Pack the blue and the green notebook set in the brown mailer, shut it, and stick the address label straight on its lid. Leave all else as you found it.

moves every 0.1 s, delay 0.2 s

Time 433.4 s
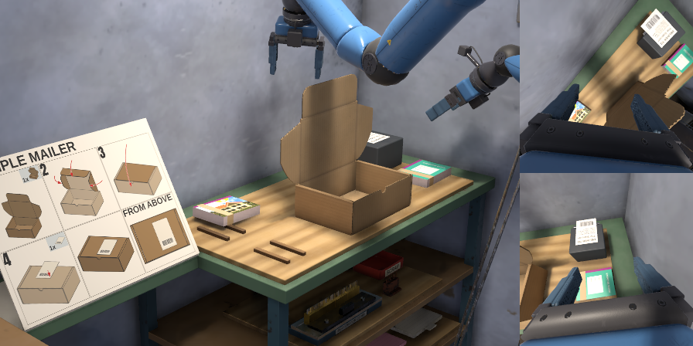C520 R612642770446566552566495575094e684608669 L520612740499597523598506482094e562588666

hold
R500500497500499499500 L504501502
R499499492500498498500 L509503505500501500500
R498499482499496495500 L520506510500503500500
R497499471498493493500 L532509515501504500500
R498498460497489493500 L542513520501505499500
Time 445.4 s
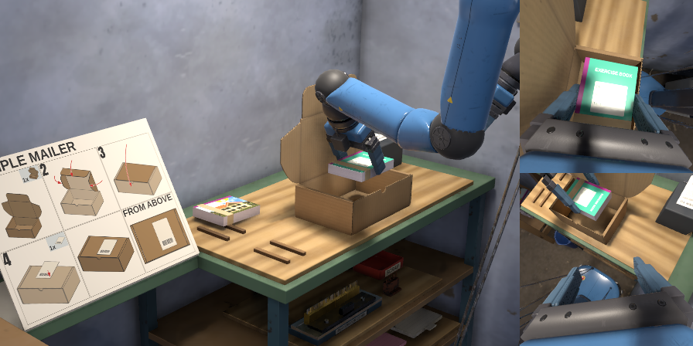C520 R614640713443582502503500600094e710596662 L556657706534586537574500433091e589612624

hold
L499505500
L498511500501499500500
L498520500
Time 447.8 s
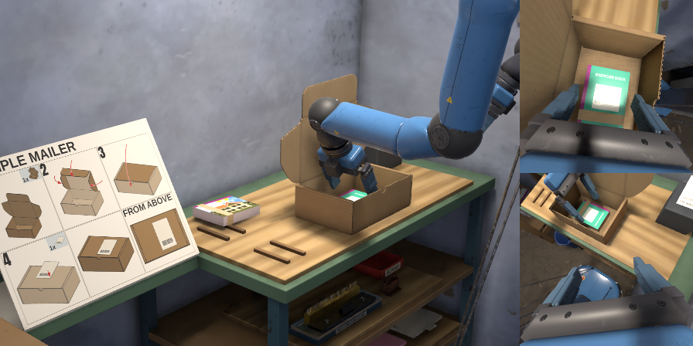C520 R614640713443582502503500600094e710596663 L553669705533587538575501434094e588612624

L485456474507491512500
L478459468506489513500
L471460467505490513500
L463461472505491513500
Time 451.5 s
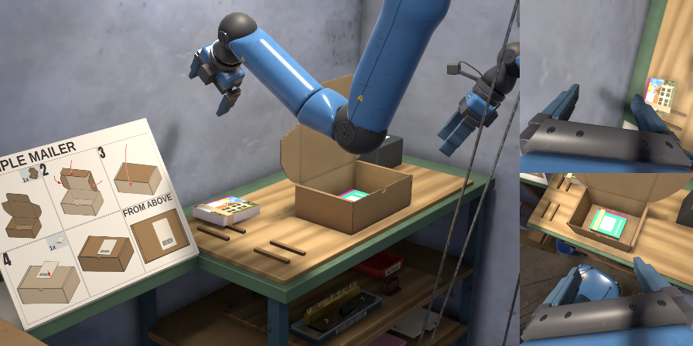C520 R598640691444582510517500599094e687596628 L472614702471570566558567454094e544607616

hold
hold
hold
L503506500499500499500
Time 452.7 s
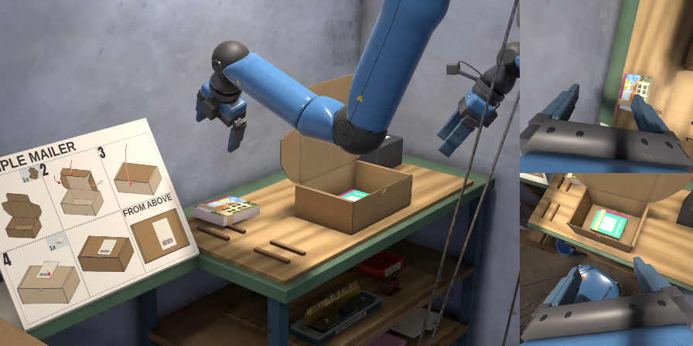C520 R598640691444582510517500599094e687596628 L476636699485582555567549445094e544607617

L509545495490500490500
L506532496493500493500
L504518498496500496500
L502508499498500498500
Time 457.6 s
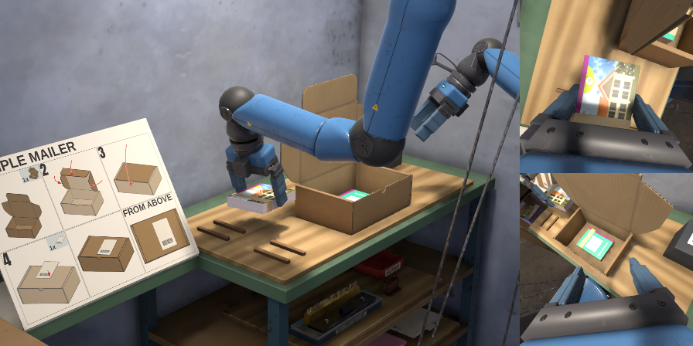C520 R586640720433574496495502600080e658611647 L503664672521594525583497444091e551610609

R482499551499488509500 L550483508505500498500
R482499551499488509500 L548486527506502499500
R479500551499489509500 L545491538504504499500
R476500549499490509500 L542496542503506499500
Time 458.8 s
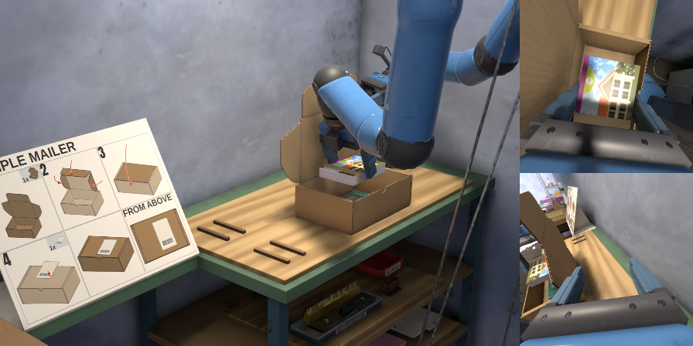C520 R552639764417536459456501590080e630595716 L552658702526592529575500434091e563612609

hold
hold
L500500501
L501505502
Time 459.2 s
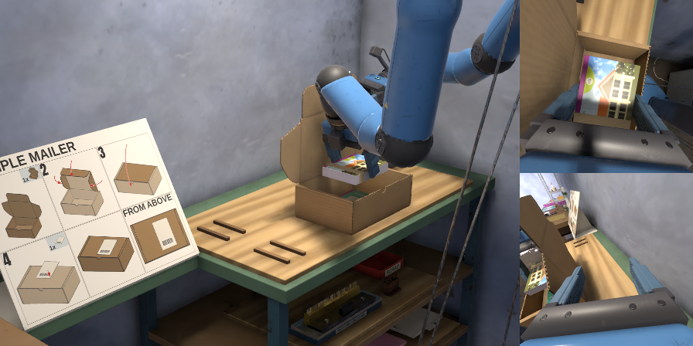C520 R550639763416534458455501590080e628594717 L553658704526592529575500433091e563612611

L501512502
L501522500499500500500
L501528500
L500526500
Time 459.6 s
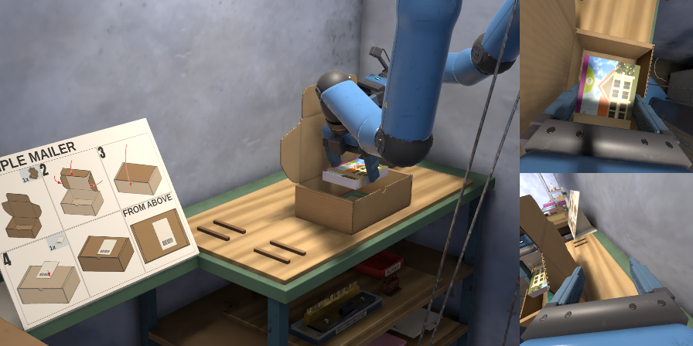C520 R550639763416535458456501590080e629594717 L554662705526592529575500433091e563612611

L500520500
L500514499
L500510499501500500510
L500505499
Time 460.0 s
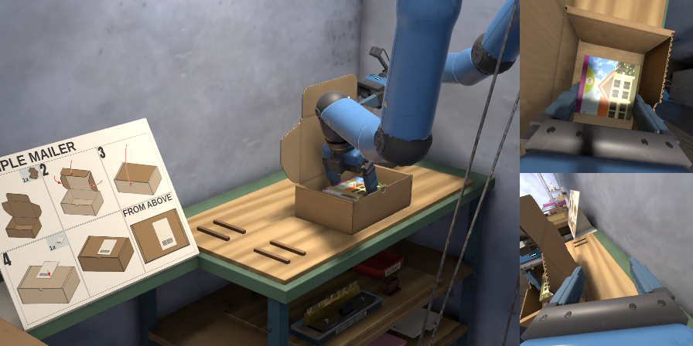C520 R550639763416535458456501590080e629594717 L554673705526592529575499434091e563611612

hold
hold
R500500500 L500500500
hold
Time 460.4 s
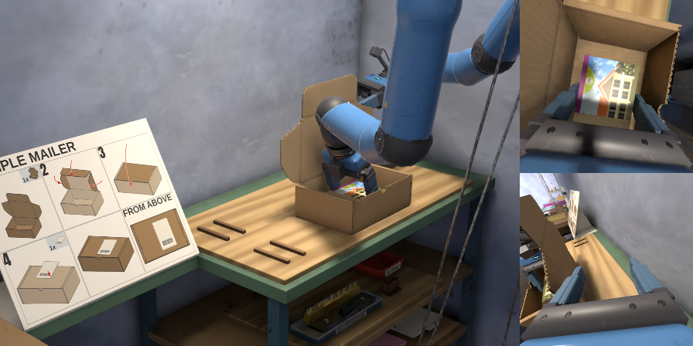C520 R550639763416535458456501590080e629594717 L554675705526592529575500433094e563611612

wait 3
L500493500
L500486500
L500478500
L500470499500500500460
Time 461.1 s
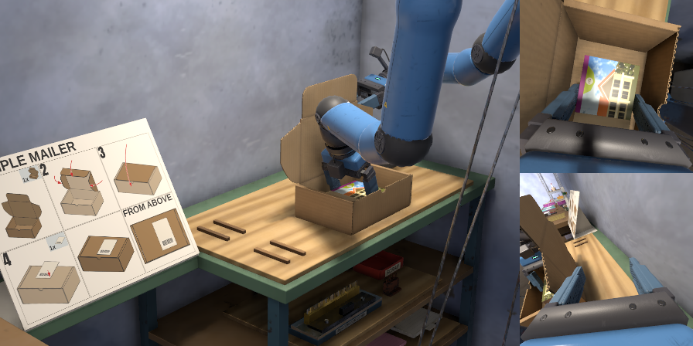C520 R550639763416535458456501590080e629594717 L554675705526592529575500433094e563611612

L499462495504499498460
L497457489510498495460
L490455480515498493500
L483456473518498491500
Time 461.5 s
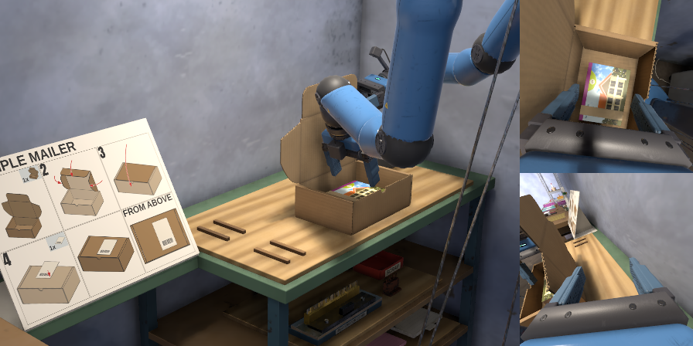C520 R550639763416534458456501590080e629594717 L553661704527591532575501434094e563612609

L477457470518498489461
L473458471517498489500
L469459476517499489500
L466460482517500488500
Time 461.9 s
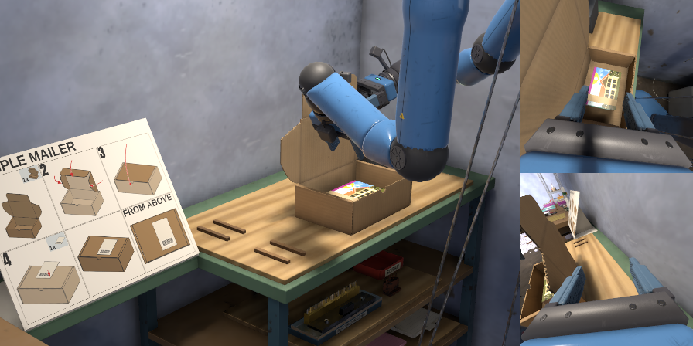C520 R550639763416534458455501590080e629594717 L547641693536576554578507438055e568613596

L461463494516502487500
L459468506515504486500
L462475514512506487500
L470483517509506489500
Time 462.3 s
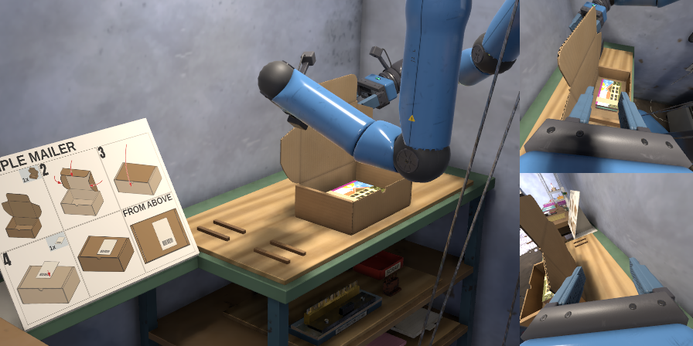C520 R550639763416534458456501590080e629594717 L532624686548553570579509440045e566613597

L480490515506505492500
L489494509503503495500
L496496504501501498500
hold
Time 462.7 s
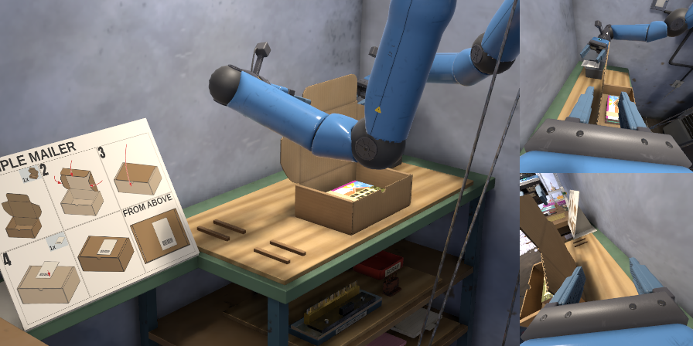C520 R550639763416535458456501590080e629594717 L519616692561533572575505434045e550610607

hold
hold
hold
hold
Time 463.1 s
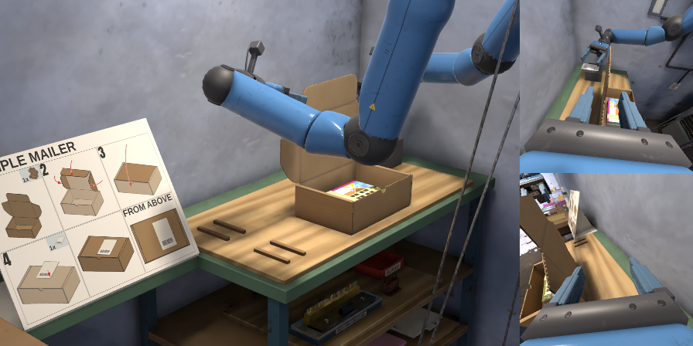C520 R550639763416534458456501590080e629594717 L518615693562531572574504433045e548610609

L499501500
hold
hold
hold
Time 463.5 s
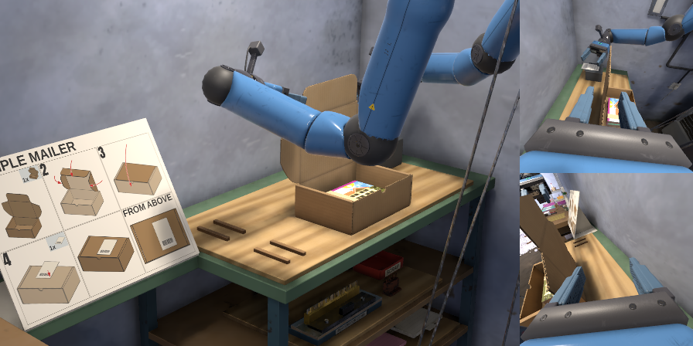C520 R550639763416535458456501590080e629594717 L517615693562531572574504433045e548610609

L503501503501500500500
L506502506
L510504510
L513505514
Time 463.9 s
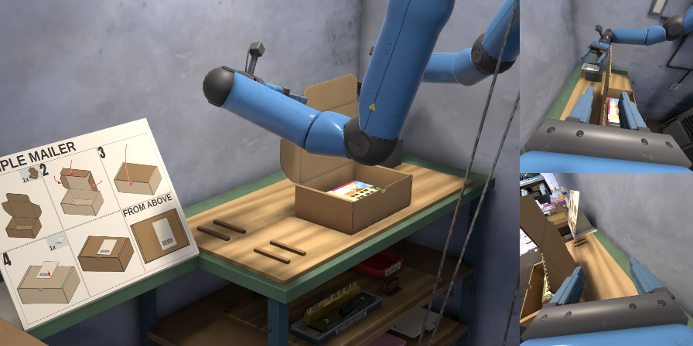C520 R550639763416535458456501590080e629594717 L518616694562531572574505433045e548610609

R501499501500501500500 L514506515
L513506514500500500460
L510505511500500500460
L507503508500500500460
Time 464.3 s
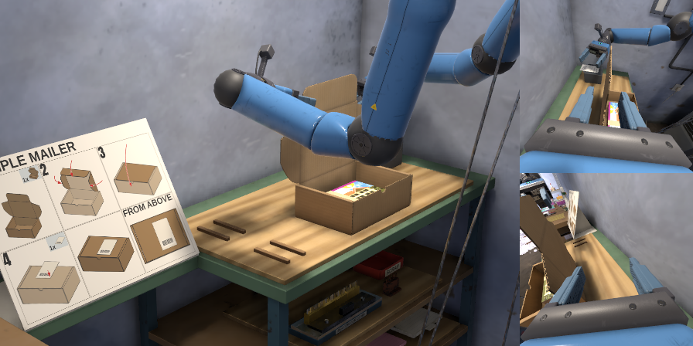C520 R550639763416535459456501590080e629594717 L523618700562531572574505433045e550610609

R500499500
R501499499499500499500 L500500501500500500470
R504499496
R508500492500500500500
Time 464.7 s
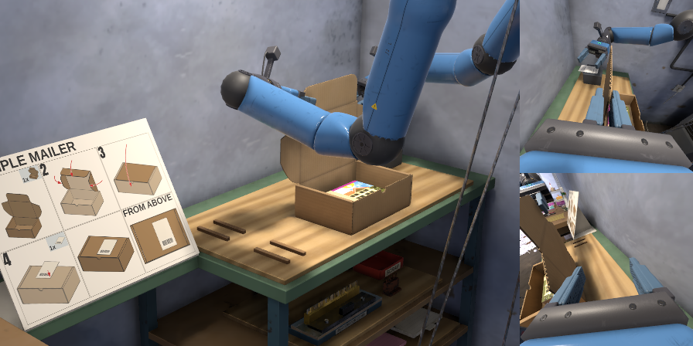C520 R550639763416535459456501590080e629594717 L526620703563531572574505433008e551610610

R512500486500498500500
R516499480500496500500
R517499478500494501500
R515499477500492501500
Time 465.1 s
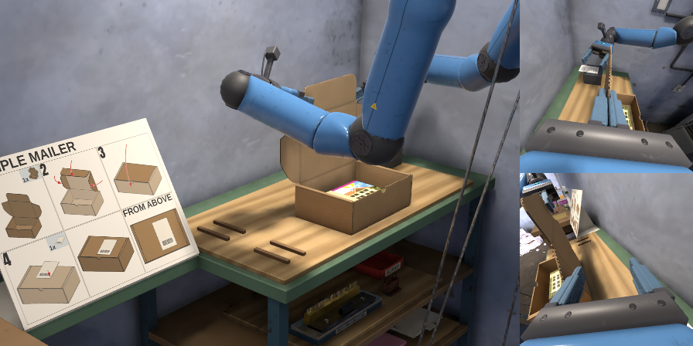C520 R555639759417535457455502589080e631598713 L526620703563531572574505433006e550610610

R509499476500489500500
R503500475499486500500
R498500473499484500500
R493500472499483500500
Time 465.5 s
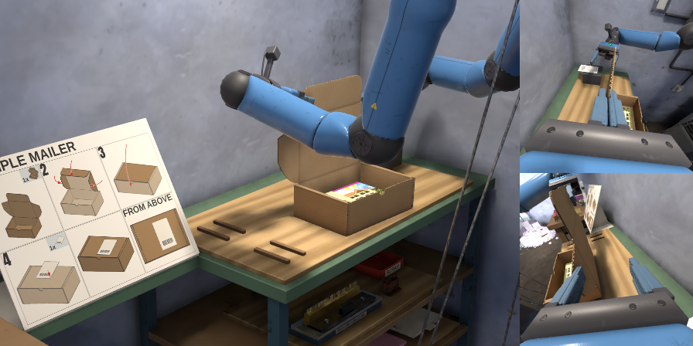C520 R560638749423535446443501582079e634601707 L526620702563531571574504432006e550610610

R490500475499484500500
R487500477500487500500
R485500479500492500500 L502500501501498500500
R484500480500496500460
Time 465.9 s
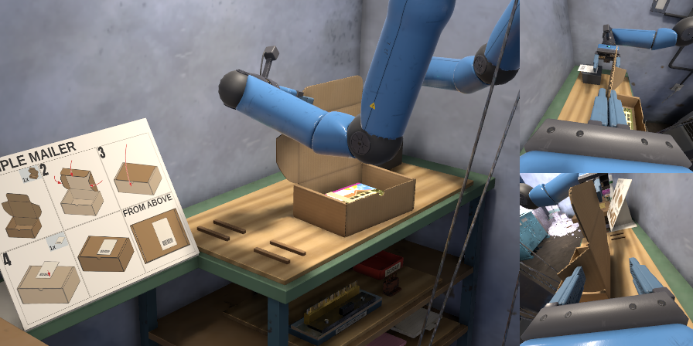C520 R558638739437534430426502567080e629598710 L526620702564531571573504432006e550610611

R485500484500499501460
R488499489500501501460
R494500495500501500500
R498500499500500500460
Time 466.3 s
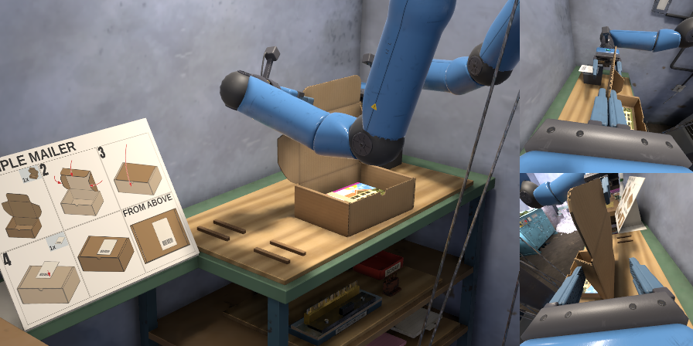C520 R552638731443534425421501561080e625598708 L526620702563531572574505433006e550610610

R499500500500500500460
R499500500500501500460
R500500500500501500460
hold
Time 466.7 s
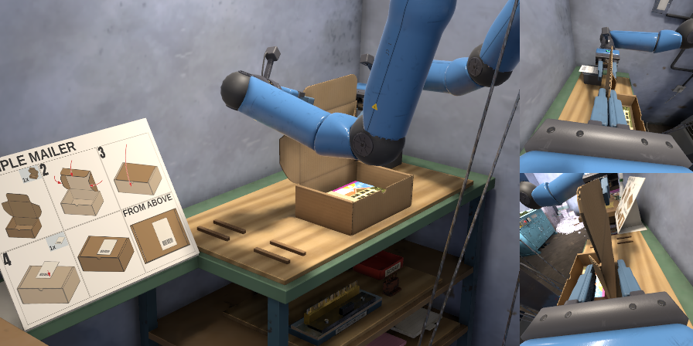C520 R551638730443534425421502561040e624599707 L526620703562530572575505434006e551610610

hold
hold
hold
hold
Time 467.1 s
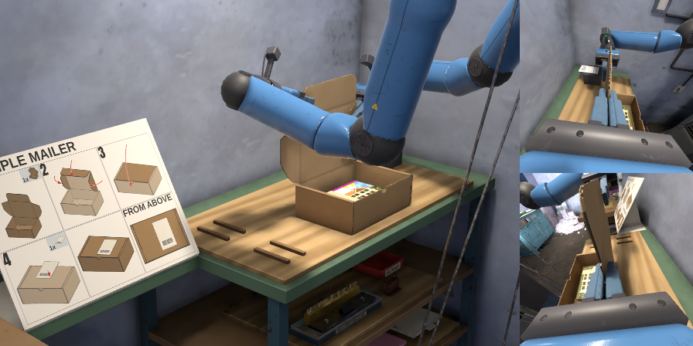C520 R551638730443534426421501561007e625599707 L526620703562530572574505433006e551610610

hold
hold
L500499500
hold
hold
L500499500500500500520
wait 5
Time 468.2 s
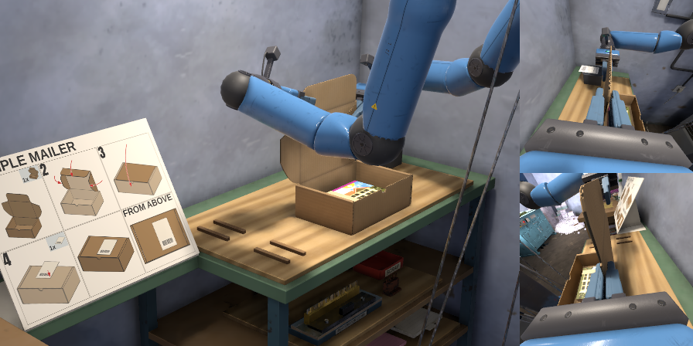C520 R551638730443534426421501562007e625599707 L526619703562530572574505433022e551610610

L498499497
L495497493
L489495488499500501474
L484495483498499502500
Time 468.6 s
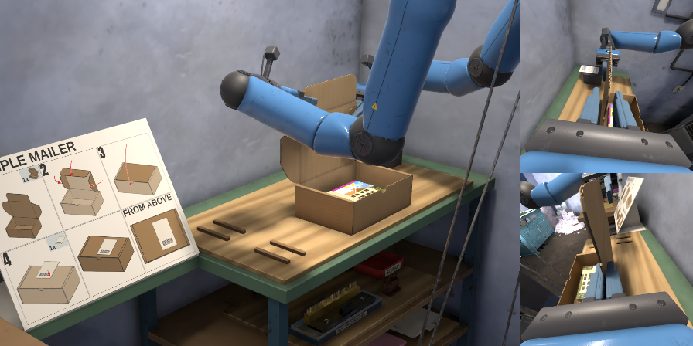C520 R551638730443534426421501562007e625599707 L526619702562530572574505433026e551610610

L480498485495496504500
L481506493491493506500
L481512499488491507500
L481516501487490508500
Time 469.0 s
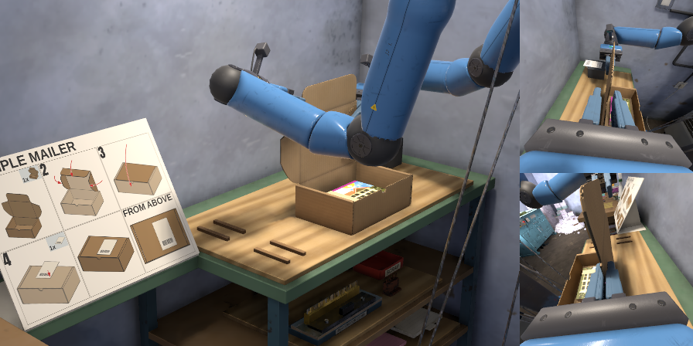C520 R551638730443534426421501562007e625599707 L518618696558537573577504436015e549610609

L483520501487490508500
L487525500487491508500
L492528498486493507500
L496528494486494506500
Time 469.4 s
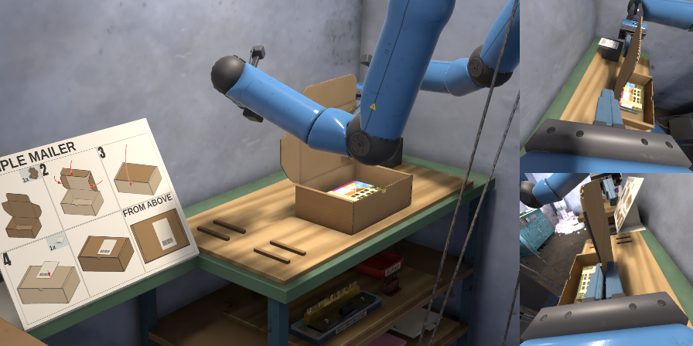C520 R551638730443534426421501562007e625599707 L511625696544555571584502446000e549610609

L503524490488495505500
L511515485493497504500
L518507482496499502500
L521501482
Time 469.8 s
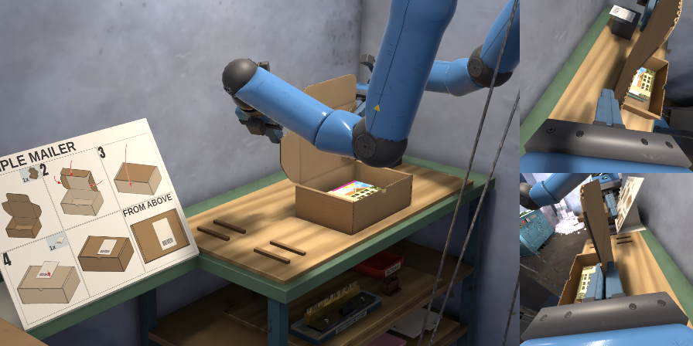C520 R551638730443534426421502562007e625599707 L510637693531573561589500455000e552611609

L523500486500500500500
L526500491
L528500498
R500500500502503502500 L529501503
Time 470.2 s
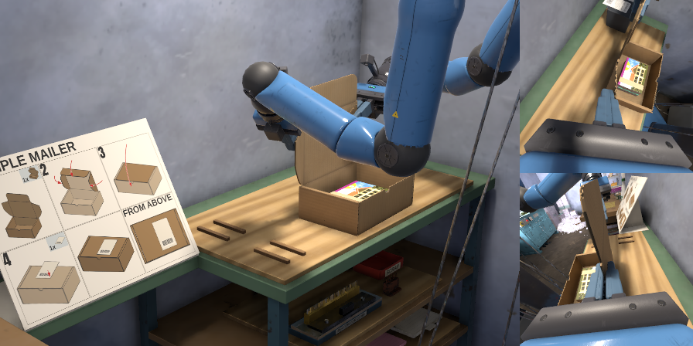C520 R551638729444534424420501560007e624599708 L517638687529574560590501456000e560613602

R502500498503503504500 L526502505
R502500497504504504500 L521502504
R503500496505503506500 L515503501
R505501494507502508500 L510505498
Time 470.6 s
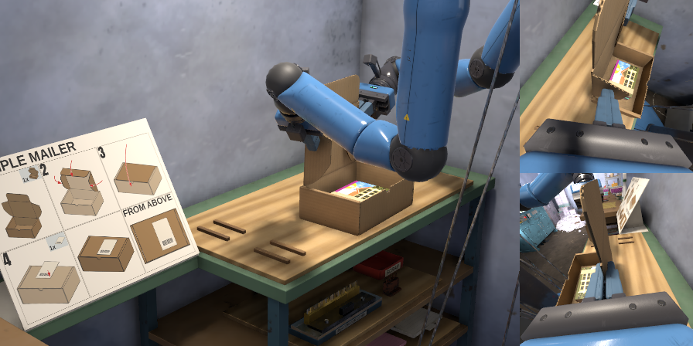C520 R552638729443534425420497559008e625600706 L530639688529574560590501456000e567613597

R507502492509501510500 L508507495
R509503490511501512500 L509509492
R511505488512501514500 L510511490
R511506488513501515500 L510512490
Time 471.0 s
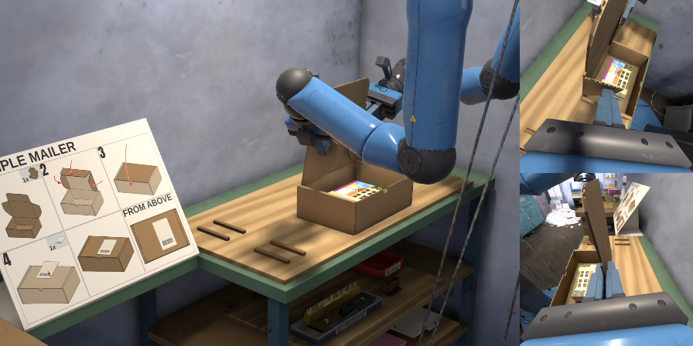C520 R555639727438535429422483560007e630604700 L534641686530574560589500455000e570613594

R510507488513500515500 L509513492
R510508489513500514500 L508514493
R509509490512500514500 L507515494
R508510490512500514500 L507516494
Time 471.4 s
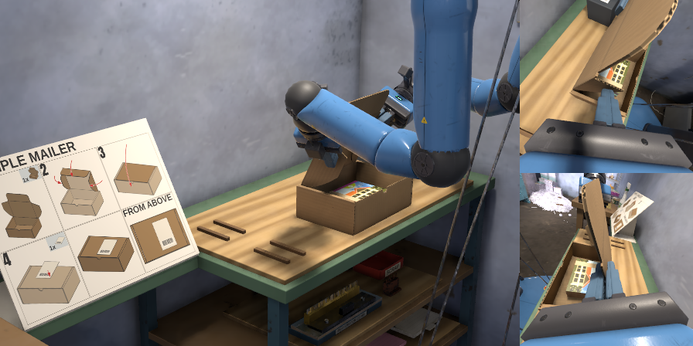C520 R560641722430533437429454553007e637609690 L538647682530574560589500455000e574612589

R508511491512500513500 L505515495
R507511492511500512500 L504514496
R506510493509500511500 L503512497
R504508494508500509500 L503510498
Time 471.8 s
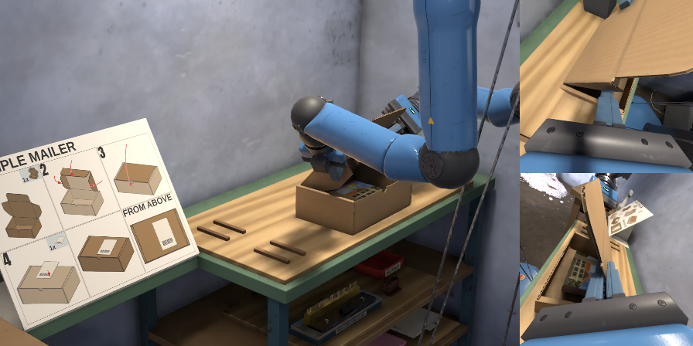C520 R564646718424530442441432543007e642611682 L541654679530574560589500455000e577612585

R502506496505500506500 L502507499
L501503499
R500501499501500501500
hold
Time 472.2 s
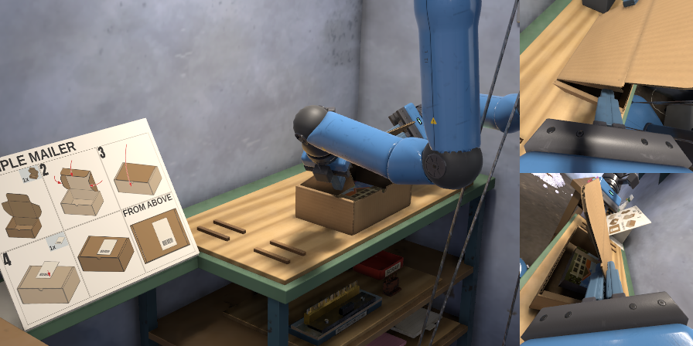C520 R566648716421527445449422536007e644612678 L542658679530574560589500455000e578612584

hold
L497498497
L493494493
L490487489
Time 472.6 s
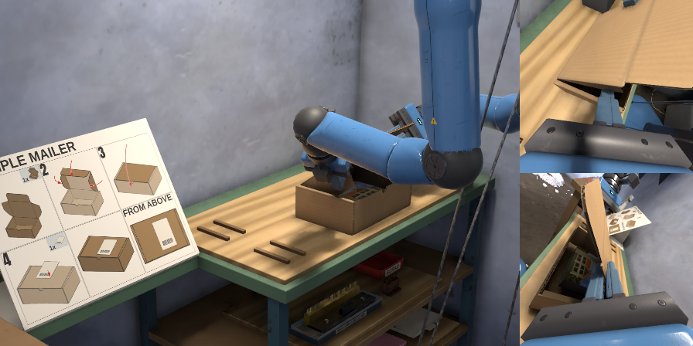C520 R566649716421526445449422536007e644612678 L542658678530574560589500455000e578612584

L490478489499499501500
L497466496
L507457505499499502500
L519456513500499501500
